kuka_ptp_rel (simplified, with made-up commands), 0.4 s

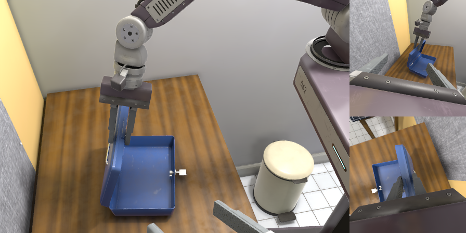R joints -3 58 72 27 39 74, 590 -79 211, 21 30 -93, 98 -4 21, 27. L joints 45 39 115 73 76 7, 449 234 369, 55 -76 -34, -83 -45 -33, 110. Torso joints 770. Camera 482 470 818, -3 -71 -70, -100 5 0

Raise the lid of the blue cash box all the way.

R: PTP_REL {A1 -1.81, A2 10.65, A3 -23.86, A4 -11.58, A5 4.92, A6 11.51}
R: GRIP(26.9)
L: PTP_REL {A1 0.16, A2 -0.16, A3 0.28, A4 -0.08, A5 0.06, A6 -0.20}
